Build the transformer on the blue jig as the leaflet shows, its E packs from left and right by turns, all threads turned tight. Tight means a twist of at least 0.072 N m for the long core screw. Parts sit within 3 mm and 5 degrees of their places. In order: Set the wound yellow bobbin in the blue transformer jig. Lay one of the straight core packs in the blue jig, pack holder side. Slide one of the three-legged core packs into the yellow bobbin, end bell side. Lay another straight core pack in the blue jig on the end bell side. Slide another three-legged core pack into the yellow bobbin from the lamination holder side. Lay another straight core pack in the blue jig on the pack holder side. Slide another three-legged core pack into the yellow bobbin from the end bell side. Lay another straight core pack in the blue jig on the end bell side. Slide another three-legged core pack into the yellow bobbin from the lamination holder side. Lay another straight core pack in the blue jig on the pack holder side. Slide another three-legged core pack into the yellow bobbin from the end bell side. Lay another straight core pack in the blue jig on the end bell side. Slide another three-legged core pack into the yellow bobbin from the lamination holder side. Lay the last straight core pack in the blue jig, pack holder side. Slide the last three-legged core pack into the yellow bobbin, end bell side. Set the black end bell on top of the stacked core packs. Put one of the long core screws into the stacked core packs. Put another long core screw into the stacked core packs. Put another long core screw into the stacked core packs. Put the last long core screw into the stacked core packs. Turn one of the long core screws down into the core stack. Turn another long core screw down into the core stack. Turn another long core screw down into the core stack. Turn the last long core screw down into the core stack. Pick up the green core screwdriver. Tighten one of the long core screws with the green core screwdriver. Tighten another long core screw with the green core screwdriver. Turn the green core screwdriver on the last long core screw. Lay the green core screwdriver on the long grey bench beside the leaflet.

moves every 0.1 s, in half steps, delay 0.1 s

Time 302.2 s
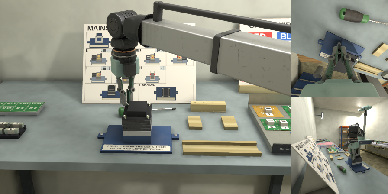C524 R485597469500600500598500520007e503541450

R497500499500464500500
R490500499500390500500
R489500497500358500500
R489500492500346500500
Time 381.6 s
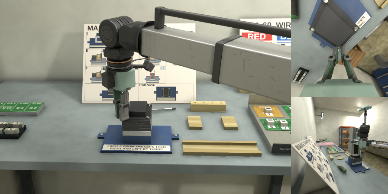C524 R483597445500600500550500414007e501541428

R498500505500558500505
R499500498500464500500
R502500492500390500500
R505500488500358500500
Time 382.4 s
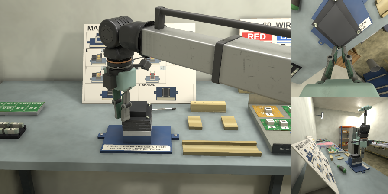C524 R483597444500600500579500439012e502541428

R505500497500442500500
R496500502500538500500
R491500505500610500500
R489500506500642500500
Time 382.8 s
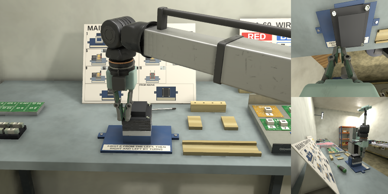C524 R484597444500600500598500479007e503541427

R491500509500652500500
R492500511500656500500
R495500512501658502500
R498500513501642502510
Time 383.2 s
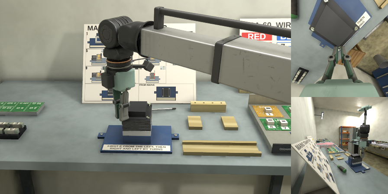C524 R482597445500600500551500414007e501541428

R498500505500558500505
R501500497500462500500
R501500490500390500500
R505500488500356500500
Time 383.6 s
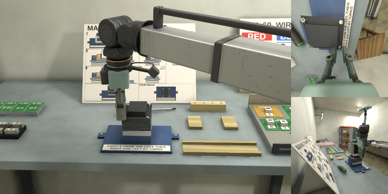C524 R482597446500600500517500401013e501541429

R508500489500346500500
R509500491500344500500
R511500494500344500500
R511500496500360500487
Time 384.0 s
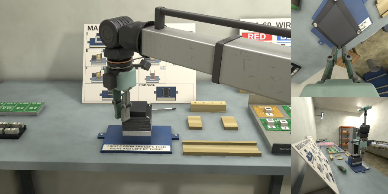C524 R483597444500600500586500448012e502541427

R504500500500442500500
R496500500500536500500
R490500503500610500500
R489500506500642500500
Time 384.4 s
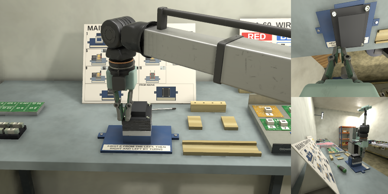C524 R484597444500600500596500471007e502541427

R490500508500654500500
R491500509501656502500
R493500513501658502500
R495500512500648500500
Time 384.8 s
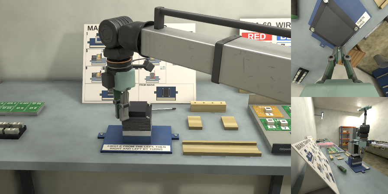C524 R483597445500600500541500409007e501541429

R499500510500608500500
R498500505
hold
hold
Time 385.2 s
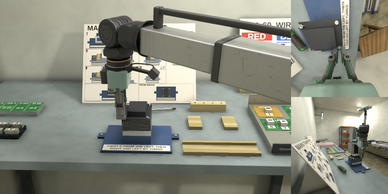C524 R482597446500600500485500401007e501541430

hold
hold
R498500496500450500510
R498500492500400500505
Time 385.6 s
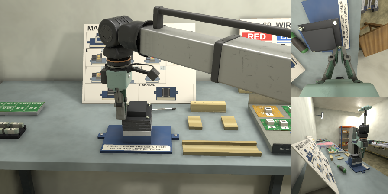C524 R482597446500600500483500401007e501541430

R500500488500362500500
R505500488500348500500
R508500489500344500500
R511500492500344500500
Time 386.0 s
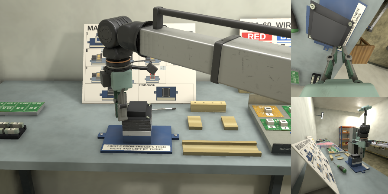C524 R482597445500600500545500411012e501541429

R512500493500342500500
R511500496500360500487
R504500498500442500500
R496500502500538500500
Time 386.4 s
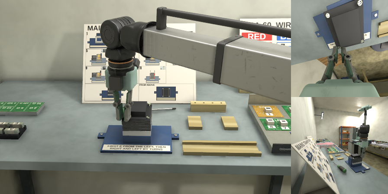C524 R484597444500600500599500485008e503541427

R490500503500610500500
R489500506500642500500
R490500508500652500500
R492500511501656502500
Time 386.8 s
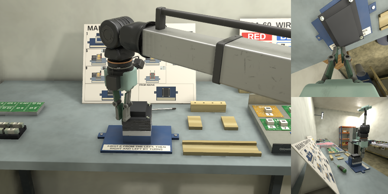C524 R483597444500600500582500443007e502541428

R495500512501656502500
R497500511501640502510
R498500505500558500504
R499500498500464500500
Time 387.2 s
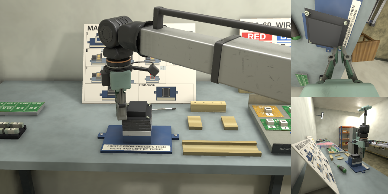C524 R482597446500600500510500401007e501541429

R502500492500390500500
R505500488500358500500
R508500489500346500500
R509500491500344500500
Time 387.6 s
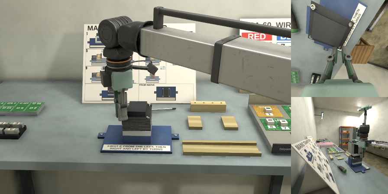C524 R483597445500600500555500416012e501541428

R510500492500342500500
R511500494500360500488
R504500498500442500500
R496500502500538500500
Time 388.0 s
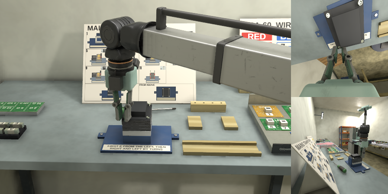C524 R484597444500600500599500485012e503541427

R491500505500610500500
R490500508500642500500
R491500509501652502500
R492500511501656502500
